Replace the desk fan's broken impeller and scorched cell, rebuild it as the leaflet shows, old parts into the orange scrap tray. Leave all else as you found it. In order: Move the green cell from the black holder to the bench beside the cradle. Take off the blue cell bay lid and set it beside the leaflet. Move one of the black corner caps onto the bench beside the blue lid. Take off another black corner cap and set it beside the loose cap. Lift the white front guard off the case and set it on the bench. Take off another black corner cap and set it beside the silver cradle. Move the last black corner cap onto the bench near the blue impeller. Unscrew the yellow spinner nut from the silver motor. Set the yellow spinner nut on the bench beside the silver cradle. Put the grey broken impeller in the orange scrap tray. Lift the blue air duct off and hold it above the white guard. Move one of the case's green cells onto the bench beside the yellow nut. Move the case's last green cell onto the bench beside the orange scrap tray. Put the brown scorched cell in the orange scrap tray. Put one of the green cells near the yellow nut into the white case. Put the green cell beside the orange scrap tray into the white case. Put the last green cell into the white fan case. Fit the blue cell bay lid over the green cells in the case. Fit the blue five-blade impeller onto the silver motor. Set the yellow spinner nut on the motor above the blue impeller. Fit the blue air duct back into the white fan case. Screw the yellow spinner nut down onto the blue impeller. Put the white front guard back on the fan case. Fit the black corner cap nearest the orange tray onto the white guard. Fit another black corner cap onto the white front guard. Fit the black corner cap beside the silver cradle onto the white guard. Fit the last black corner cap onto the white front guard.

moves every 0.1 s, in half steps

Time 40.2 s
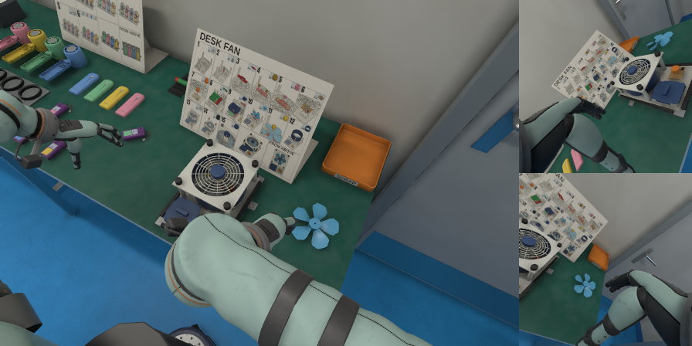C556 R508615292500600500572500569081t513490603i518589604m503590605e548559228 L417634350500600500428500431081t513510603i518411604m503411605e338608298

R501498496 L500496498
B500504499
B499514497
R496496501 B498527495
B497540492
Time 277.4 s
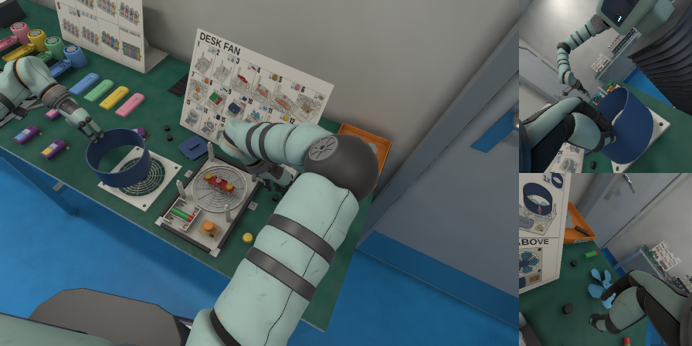C556 R522662346498600498598501478016t513520604i513559605m505536562e530574302 L398655378526596487415529544000t513467604i518459605m503457605e342620329

R605522517502410498500
R605524515502410498500
R605524515504410499500
R605524515504412501500
R605524515502410500500
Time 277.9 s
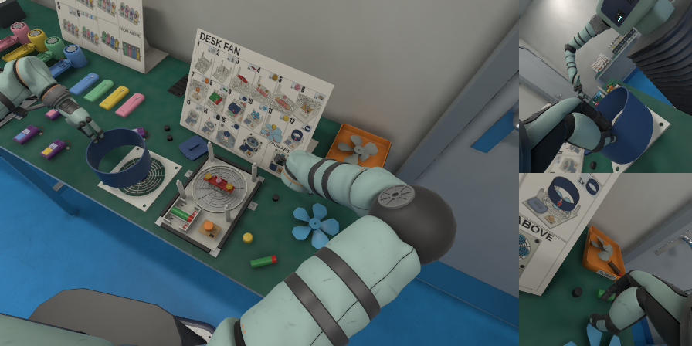C556 R551669351500600498581501558016t513520604i513559605m505536562e548575285 L398655378525596487415529544000t513467604i518459605m503457605e342620329

R599524514504414501500e552540437 Le508500503
R581518512504430501500e534540458
R561510509504450501500e517528480
R534502505504472501500e510520487
R510498499e505512495
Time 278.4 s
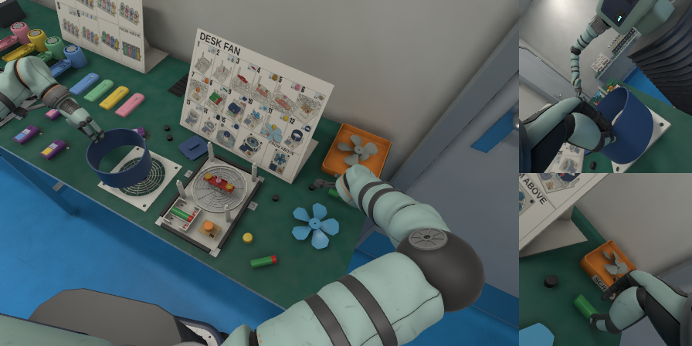C556 R567673353500600499545501589016t513520604i513559605m505536562e556582274 L398655378525596487415528544000t513467604i518459605m503457605e342620329

Re502510502
hold
hold
hold
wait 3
R496496497
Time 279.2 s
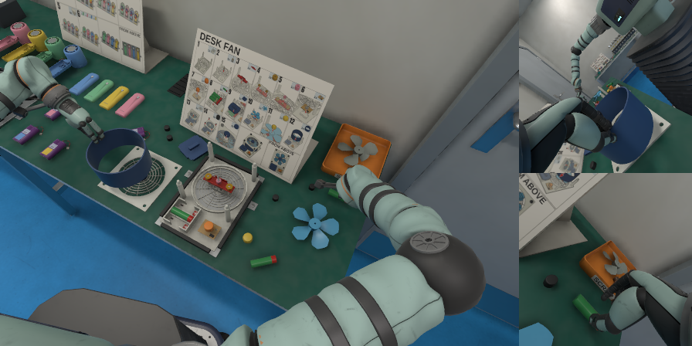C556 R567673353500600500545500589016t513520604i513559605m505536562e557583274 L398655378525596487415528544000t513467604i518459605m503457605e342620329

hold
R496496497
hold
hold
R498510498500504500500
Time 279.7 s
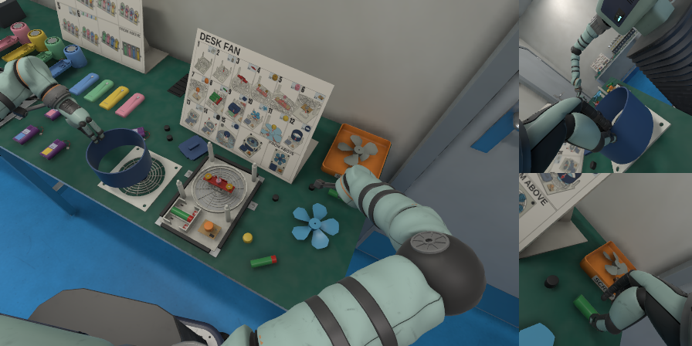C556 R567673353500600500545500589016t513520604i513559605m505536562e557583274 L398655378525596487415528544000t513467604i518459605m503457605e342620329

R496522497500506500500
R499526496
R499524496
R498512498
R498502498 Lt505463476
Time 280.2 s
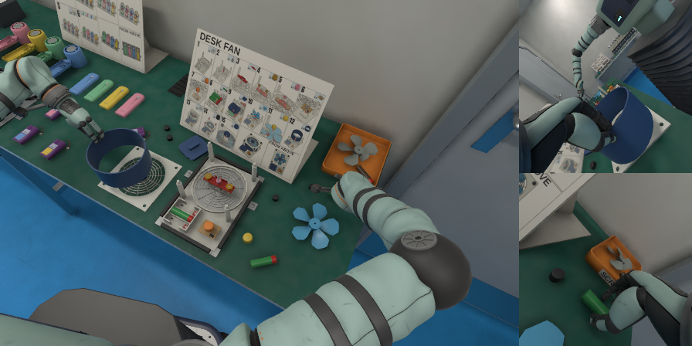C556 R567679353500600500547500588016t513520604i513559605m505536562e556587276 L398655378525596487415528544000t513467604i518459605m503457605e342620329

hold
Rt500502500i500498500
Rt500504500i500496500
hold
Rt500503500i500496500
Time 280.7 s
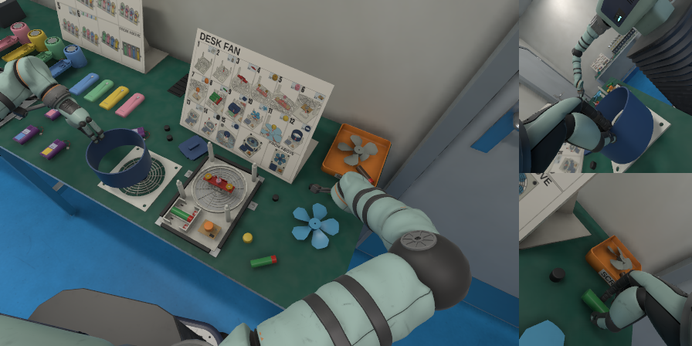C556 R567680353500600500547500588011t513523604i513556605m505536562e556587276 L398655378525596487415528544000t512467604i518459605m503457605e342620329

Rt500503500i500496500
Ri500496500
Rt499503500i500496500
Rt500501500i500498500
Rt500507498i501492497m500500498
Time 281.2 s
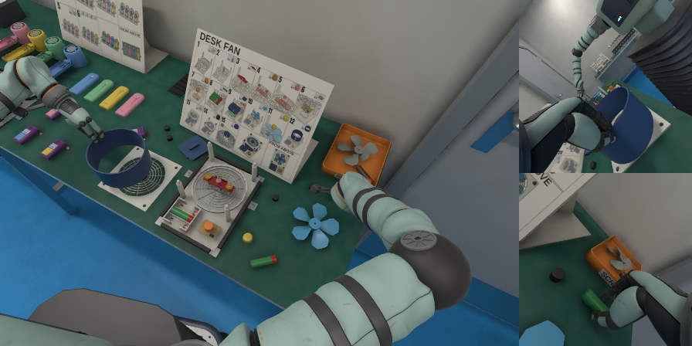C556 R567679353500600500547500588008t513525604i513553606m505536563e556587276 L398655378525596487415528544000t512467604i518459605m503457605e342620329

Rt501513496i502486495m500500497
Rt501515495i502485495
Rt501516495m500500497
hold
Ri503486495m500500497
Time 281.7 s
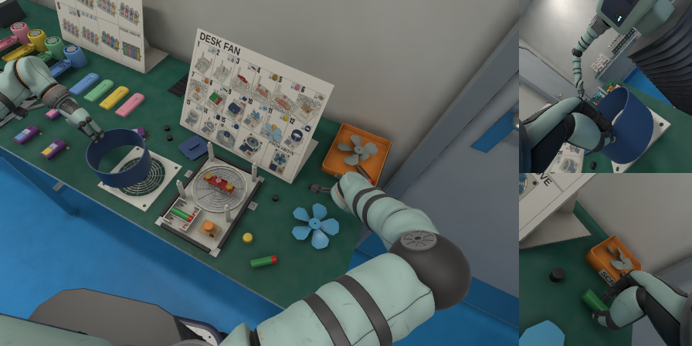C556 R567680353500600500547500588006t513526604i513551605m505537558e556587276 L398655378525596487415528544000t512467604i518459605m503457605e342620329

Rt502515495
R498492498
R498478498m500500497
R496462497
R480462495498500500500
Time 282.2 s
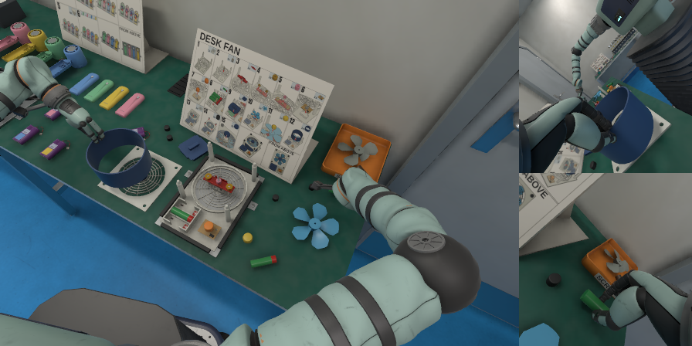C556 R567676353500600500547500588005t513526604i515552605m505537555e557585274 L398655378525596487415528544000t512467604i518459605m503457605e342620329

R457468492496500501500i501485494m500501498
R431472490493500503500
R409476487493500505500
R401478486491500505500
R397478485491500505500e480478525
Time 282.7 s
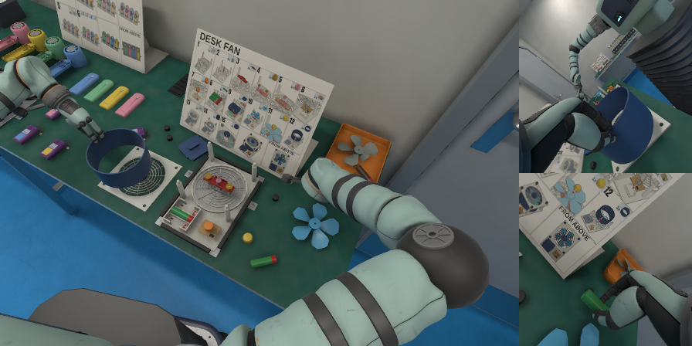C556 R544668350497600494547507588006t513526604i513551605m505538553e555579275 L398655378525596487415529544000t512467604i518459605m503457605e342620329

R397476485491500505500
R397476485491498505500
R397478485489498505500
R397478485489500505500
R399478486491500507500
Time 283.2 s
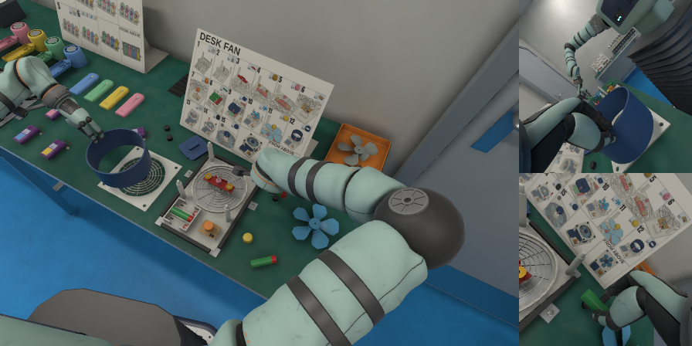C556 R516663347493599485547516587006t513526604i513551605m505538553e549574283 L398655378525596487415529544000t512467604i518459605m503457605e343620329

R399478486491500507500
R399476486491500505500
R399478486491498505500e449484547
R399484486491498505500
R399492486491500505500t503515495
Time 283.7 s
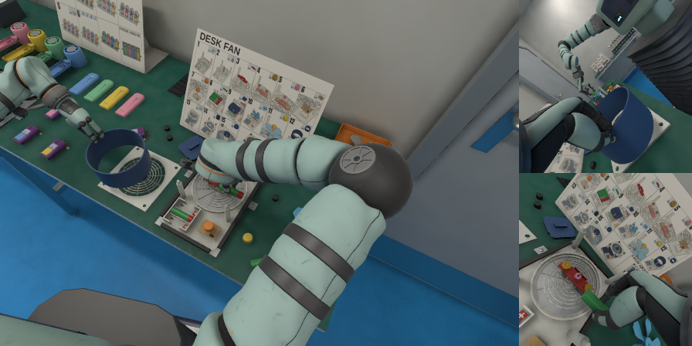C556 R491659344489597478545524586006t513526604i513551605m505538553e536570295 L398655378525596487415528544000t512467604i518459605m503457605e342620329

R401508486491500507500
R405526486491500505500
R413538486493500505500
R425540487495498505500
R447532490495498503500
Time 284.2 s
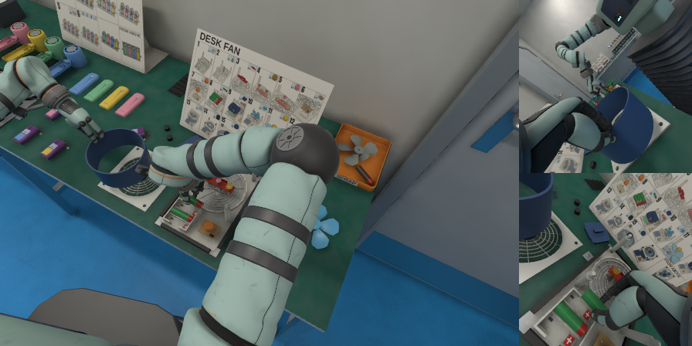C556 R464667340485594470544533584006t514526604i513551605m505538553e520577309 L398655378525596487415529544000t512467604i518459605m503457605e342620329

R469520493
R486508496500500502500
hold
hold
hold
